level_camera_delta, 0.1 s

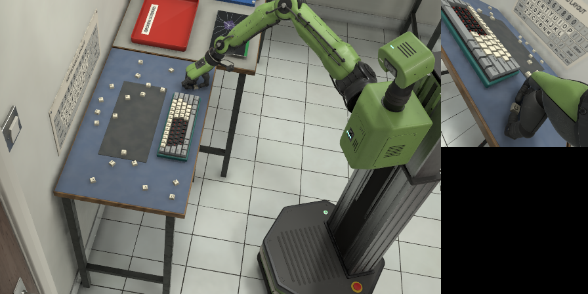R 59 1522 1460, -1 100 4, -96 0 -30, 16, tips 17 25 106, 17 68 108, 6 44 74, -10 40 66. Base. Camera 1517, 8 79 61, 99 -10 0

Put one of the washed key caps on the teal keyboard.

R500499501499500500496t500502500i501494499m500500500r500500500 B500500500
